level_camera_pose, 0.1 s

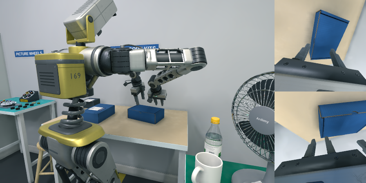R 146 272 984, 23 79 57, -92 -2 40, 31. L 20 262 1031, 18 95 27, 51 -32 80, 68. Base. Camera 415, 0 19 98, 100 1 0
R536568496523579557408498540031 L505565508518595527551468580068 B500500500

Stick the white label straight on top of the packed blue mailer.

R535567504521587545411498545031 L495563515522592533549460577068
